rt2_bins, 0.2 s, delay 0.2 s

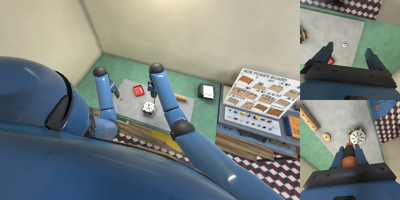R 497 184 229, 0 0 -100, -98 21 0, 30. L 400 480 164, 0 0 -100, -10 99 0, 94. Base. Head 25 60. Camera 91 29 912, 45 21 -87, 43 -90 0

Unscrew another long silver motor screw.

0 129 129 128 128 128 39 189 128 128 128 128 128 128 0 128 128 128 128 128
